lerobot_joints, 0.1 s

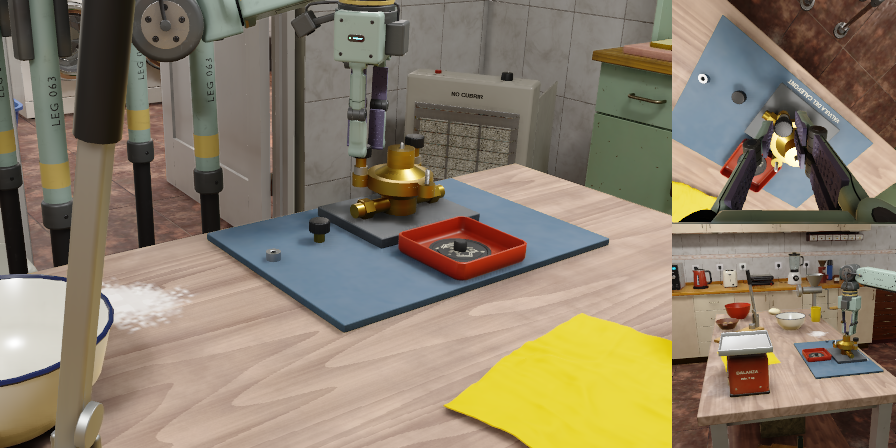R joints -62 104 75 114 70 98 91, 647 15 113, -1 0 -100, -55 84 0, 28. Torso joints 501. Camera 1341 -632 371, -70 61 -36, 65 76 2
{"j1.pos": -61.6, "j2.pos": 104.3, "j3.pos": 74.9, "j4.pos": 114.0, "j5.pos": 70.3, "j6.pos": 97.8, "j7.pos": 91.3, "grip.pos": 23, "t1.pos": 501.0}

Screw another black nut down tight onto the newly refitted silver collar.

{"j1.pos": -62.5, "j2.pos": 106.5, "j3.pos": 76.0, "j4.pos": 114.4, "j5.pos": 69.2, "j6.pos": 95.3, "j7.pos": 74.0, "grip.pos": 30, "t1.pos": 501.0}
